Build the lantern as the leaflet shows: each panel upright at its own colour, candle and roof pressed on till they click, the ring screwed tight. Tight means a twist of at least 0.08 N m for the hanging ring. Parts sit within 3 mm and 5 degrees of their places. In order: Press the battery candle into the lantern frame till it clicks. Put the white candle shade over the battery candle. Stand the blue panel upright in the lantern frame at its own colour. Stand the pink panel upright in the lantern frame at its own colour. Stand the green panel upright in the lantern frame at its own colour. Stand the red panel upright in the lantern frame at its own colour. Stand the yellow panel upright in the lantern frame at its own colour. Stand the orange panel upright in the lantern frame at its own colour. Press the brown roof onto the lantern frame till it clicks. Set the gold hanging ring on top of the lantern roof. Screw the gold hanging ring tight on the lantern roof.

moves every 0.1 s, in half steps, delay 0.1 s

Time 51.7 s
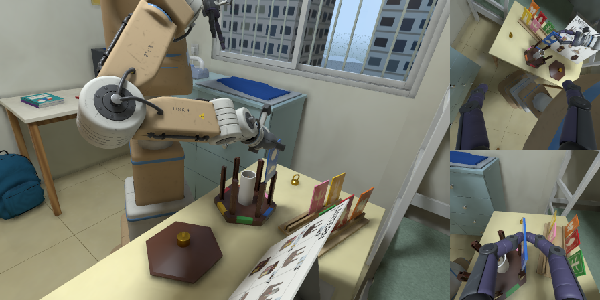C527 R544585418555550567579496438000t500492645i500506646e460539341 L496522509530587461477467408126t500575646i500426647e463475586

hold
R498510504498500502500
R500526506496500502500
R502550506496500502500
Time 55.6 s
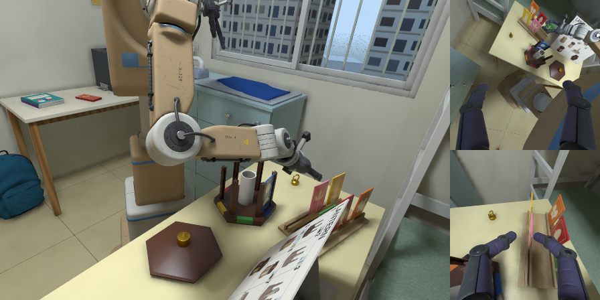C527 R576606416564562545560496420029t500477646i500523646e481556356 L496522509530587461477467408126t500575646i500426647e463475586

R530504498498510502500
hold
R502498500
hold
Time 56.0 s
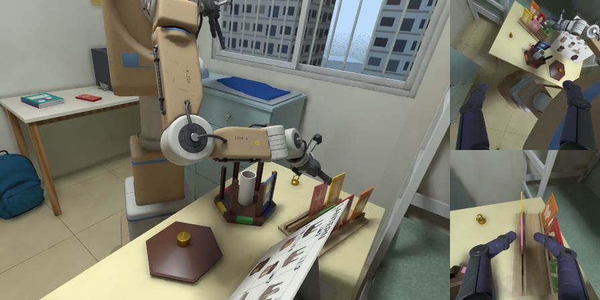C527 R582608416566564540555496416029t500477646i500523646e486558360 L496522509530587461477467408126t500575646i500426647e463475586

hold
R506506508t500496500i500504500
R516518514498500500500
R520528516i500503500
R516532512
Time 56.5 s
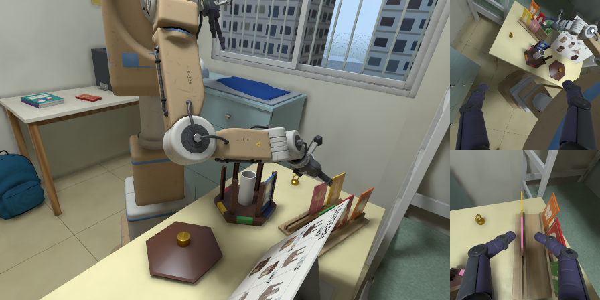C527 R584610417566564540555496417035t500474646i500525646e488559363 L496522509530587461477467408126t500575646i500426647e463475586

R510534508
R506528504
R500518502
R500508502
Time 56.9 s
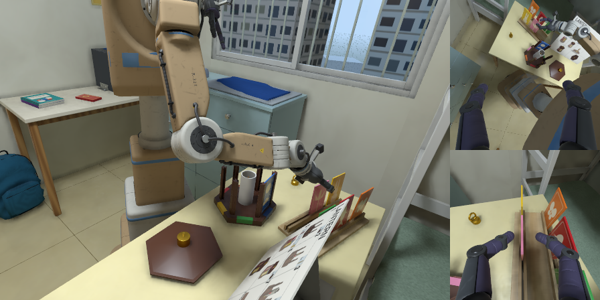C527 R587617419565564540555496417037t500473646i500526646e491561367 L496522509530587461477467408126t500575646i500426647e463475586

R500502502
R498500500
hold
hold
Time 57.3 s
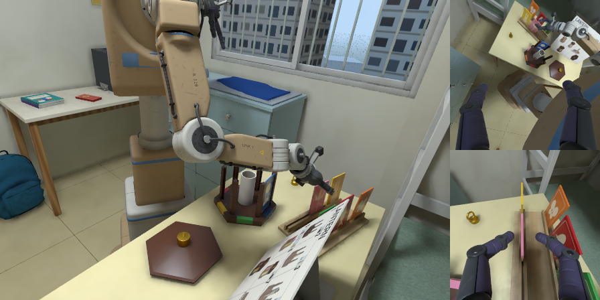C527 R588619419566564540555495417037t500473646i500526646e491562368 L496522509530587461477467408126t500575646i500426647e463475586

Rt500504500i500496500
hold
Rt500504500i500496500
Rt500504500i500496500
